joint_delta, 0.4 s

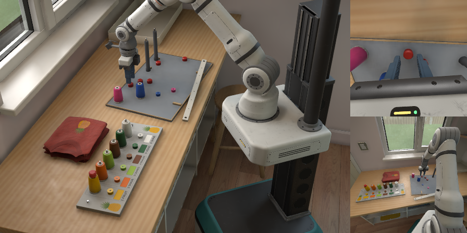R joints 47 40 95 0 44 -12, 453 -420 48, 0 0 -100, -57 -82 0, 35. Torso joints 457. Base. Camera 820 1350 1176, -24 -76 -60, -95 32 -2

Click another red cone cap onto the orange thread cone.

R499519501500480501500
